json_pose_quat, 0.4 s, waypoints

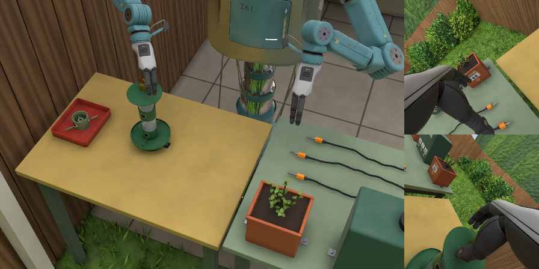R 437 -277 1037, 18 8 -98, 89 41 20, 55, tips 16 10 125, 21 81 126, 4 80 125. L 438 181 1063, 0 0 -100, -100 0 0, 96, tips 15 12 123, 21 -106 124, 4 -106 125. Base. Camera 1487 202 2137, -62 -19 -76, -27 96 -2
{"right": {"position": [0.437, -0.277, 1.037], "rotation": [0.053, 0.538, 0.837, 0.083], "gripper": 0.055, "thumb": [0.016, 0.010, 0.125], "index": [0.021, 0.081, 0.126], "middle": [0.004, 0.080, 0.125]}, "left": {"position": [0.438, 0.181, 1.063], "rotation": [0.000, 0.707, -0.707, 0.000], "gripper": 0.096, "thumb": [0.015, 0.012, 0.123], "index": [0.021, -0.106, 0.124], "middle": [0.004, -0.106, 0.125]}, "base": [0.000, 0.000, 0.000]}

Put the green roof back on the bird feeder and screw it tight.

{"right": {"position": [0.441, -0.300, 1.042], "rotation": [0.006, 0.541, 0.841, 0.014], "gripper": 0.041, "thumb": [0.015, 0.017, 0.124], "index": [0.021, 0.072, 0.125], "middle": [0.004, 0.072, 0.125]}, "left": {"position": [0.438, 0.182, 1.063]}}
